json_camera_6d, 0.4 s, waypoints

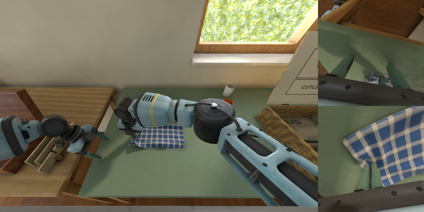R -132 159 570, 0 72 70, 99 11 -11, 6. L -271 197 504, 48 62 62, -1 -70 71, 80. Base. Head 0 45. Camera 529, 0 -71 -70
{"right": {"position": [-0.132, 0.159, 0.570], "rotation": [0.149, -0.689, 0.709, 0.989, 0.105, -0.106], "gripper": 0.006}, "left": {"position": [-0.271, 0.197, 0.504], "rotation": [-0.880, 0.342, 0.331, -0.005, -0.703, 0.711], "gripper": 0.080}, "base": [0.000, 0.000, 0.000], "head": [0.001, 0.779]}

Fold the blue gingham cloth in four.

{"right": {"position": [-0.132, 0.158, 0.570], "rotation": [0.157, -0.680, 0.716, 0.987, 0.123, -0.100], "gripper": 0.000}, "left": {"position": [-0.271, 0.197, 0.504], "rotation": [-0.880, 0.342, 0.331, -0.005, -0.703, 0.711], "gripper": 0.080}, "base": [0.000, 0.000, 0.000], "head": [0.004, 0.778]}
